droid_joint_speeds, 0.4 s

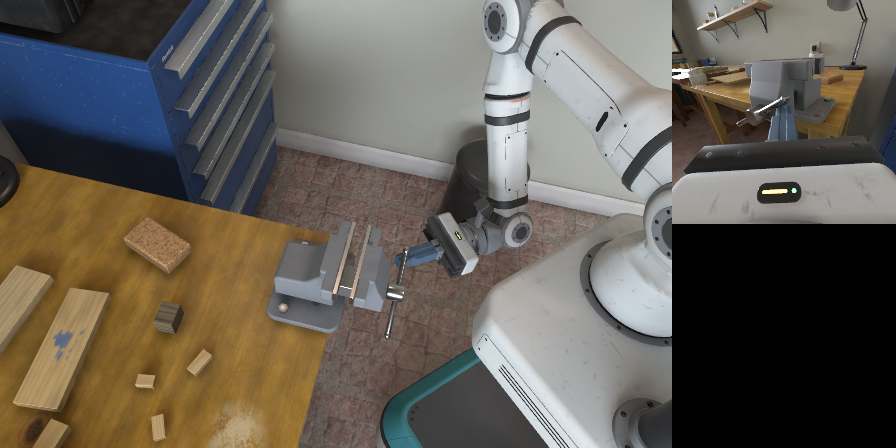R joints 10 84 128 -91 -90 -32, 332 178 61, 17 99 1, 99 -17 1, 0. Torso joints 594. Camera 10 557 823, 48 -34 -81, -52 -85 5

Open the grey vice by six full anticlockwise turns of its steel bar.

[-0.56, -0.02, 0.45, 0.41, -0.36, -0.40, 1.00, 0.000]
